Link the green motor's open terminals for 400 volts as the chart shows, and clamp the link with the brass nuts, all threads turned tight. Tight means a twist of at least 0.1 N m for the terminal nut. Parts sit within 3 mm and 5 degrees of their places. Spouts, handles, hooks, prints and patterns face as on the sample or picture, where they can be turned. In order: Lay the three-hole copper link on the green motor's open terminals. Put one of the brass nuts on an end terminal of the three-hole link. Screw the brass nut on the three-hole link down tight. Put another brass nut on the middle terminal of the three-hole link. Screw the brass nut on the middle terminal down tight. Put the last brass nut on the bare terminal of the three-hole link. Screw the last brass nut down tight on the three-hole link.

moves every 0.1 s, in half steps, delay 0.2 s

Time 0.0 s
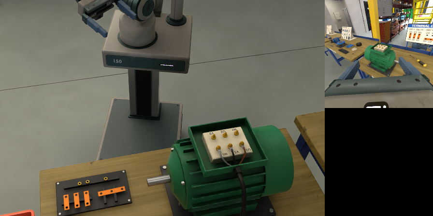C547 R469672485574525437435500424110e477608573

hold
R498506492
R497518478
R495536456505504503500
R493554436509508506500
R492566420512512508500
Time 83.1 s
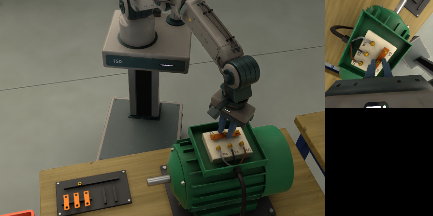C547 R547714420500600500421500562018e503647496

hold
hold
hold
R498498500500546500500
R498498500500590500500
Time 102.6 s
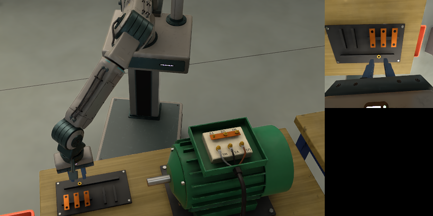C547 R435772414500600500405500469026e477671478

hold
R500506498
R501516496500502500500
R501524496
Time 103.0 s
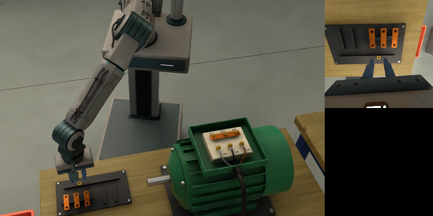C547 R435773414500600500405500469026e477671478

R501522496
R502520498
R500516500
R500510500
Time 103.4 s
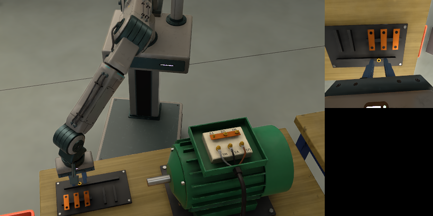C547 R435777414500600500405500470026e477674476

hold
hold
R500500500500502500474
hold
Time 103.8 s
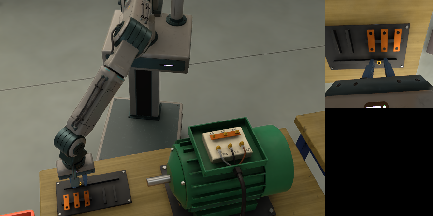C547 R435779413500600500405500470026e476676476

hold
hold
R500496500
R500482500e507492503
R500466500e509482506
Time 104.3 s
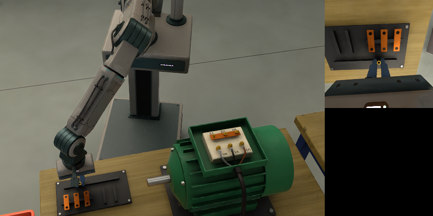C547 R435779413500600500404500471010e476676476

R500446500498500500500e511466512
R502428500494498501500e512450518
R506410501484498503500
R513398501477496505500
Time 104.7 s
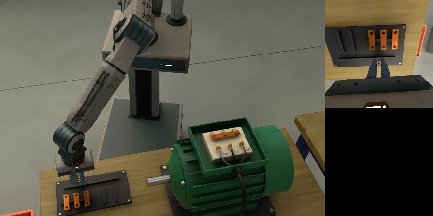C547 R435773413500600499404499471010e478672477

R516398501469496507500
R520406500463494510500
R526412499461494510500
R535414499463494508500
